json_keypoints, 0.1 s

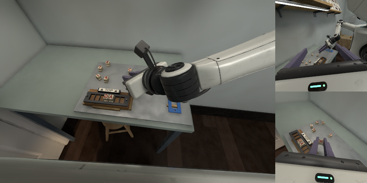R 450 56 124, 63 48 -61, 64 -77 5, 21. L 253 290 348, 55 -82 -18, -82 -57 6, 128. Base. Camera 143 4 444, 59 3 -80, 5 -100 0
{"right": {"points": [374.8, -1.9, 196.9, 437.2, 71.5, 122.6, 463.2, 40.3, 124.7]}, "left": {"points": [187.1, 387.9, 369.0, 192.5, 248.0, 351.9, 314.0, 332.1, 343.2]}, "base": [0.0, 0.0, 0.000]}

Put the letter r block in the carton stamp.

{"right": {"points": [370.9, -4.1, 195.5, 429.1, 72.4, 122.8, 444.2, 59.2, 123.8]}, "left": {"points": [187.2, 388.0, 369.0, 192.6, 248.2, 351.8, 314.0, 332.3, 343.1]}}
